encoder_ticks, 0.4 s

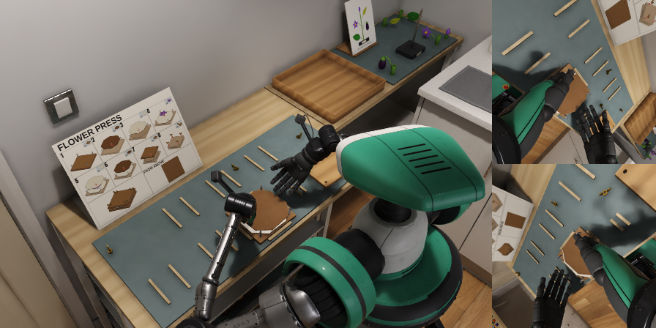R joints 37 43 -32 133 61 -80 147, 427 -26 157, 18 94 -29, 34 -34 -88, 30, tips 55 104 75, 27 144 97, 4 154 102, -17 142 101, -40 123 85. L joints 46 54 -43 134 66 -69 152, 425 30 158, 20 -94 -28, -36 -34 87, 30, tips 56 -104 74, 27 -143 97, 4 -153 102, -18 -145 97, -40 -123 85. Torso joints 254. Base. Camera -199 653 1173, 51 -48 -71, -68 -73 0
2468,2542,1684,3560,2745,1135,3718,30,55,104,75,27,144,97,4,154,102,-17,142,101,-40,123,85,2574,2667,1561,3574,2795,1262,3775,30,56,-104,74,27,-143,97,4,-153,102,-18,-145,97,-40,-123,85,254,0,0,2048

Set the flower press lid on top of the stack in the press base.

2626,2456,1615,3431,2833,934,3747,29,56,104,75,27,143,97,4,154,102,-18,145,97,-40,123,85,2589,2722,1587,3579,2850,1241,3742,30,56,-104,74,27,-143,97,4,-153,102,-18,-145,97,-40,-123,85,254,0,0,2048
